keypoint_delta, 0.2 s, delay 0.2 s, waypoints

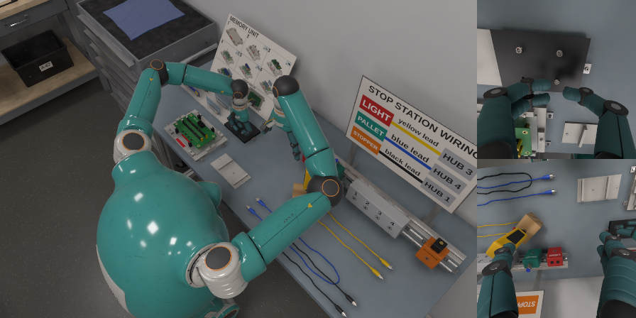R 100 946 770, 0 100 0, -61 0 79, 126, tips 0 -75 146, 12 74 147, -12 74 147. L -39 1173 1021, 0 100 0, 66 0 -75, 16, tips 0 17 129, 12 -16 131, -12 -16 130. Base. Camera 1206, -3 80 60, 100 4 0

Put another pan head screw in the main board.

R499500500501500499501501499 L500508499498499504504499497t500500500i500500500m500500500 B500500500
